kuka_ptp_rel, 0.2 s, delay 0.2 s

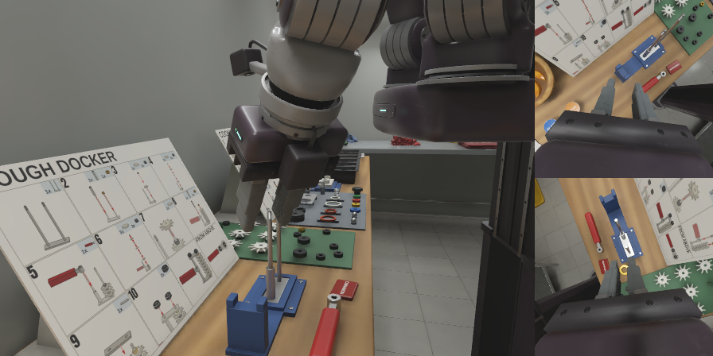R joints -36 15 42 113 124 21 23, 308 76 215, 12 45 -89, 95 -31 -3, 17. L joints 54 17 46 100 51 41 23, 312 347 213, 30 -44 -84, -83 -56 -1, 32. Torso joints 877. Base. Camera 246 719 326, 16 -97 -19, -99 -16 -2

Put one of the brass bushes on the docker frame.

R: PTP_REL {A1 -0.36, A2 1.63, A3 2.79, A4 -3.08, A5 3.67, A6 1.34, A7 -3.34}
R: GRIP(12.1)
L: PTP_REL {A1 0.02, A2 0.11, A3 0.08, A4 -0.09, A5 0.07, A6 -0.05, A7 -0.12}
SET_torso({t1 0.8})
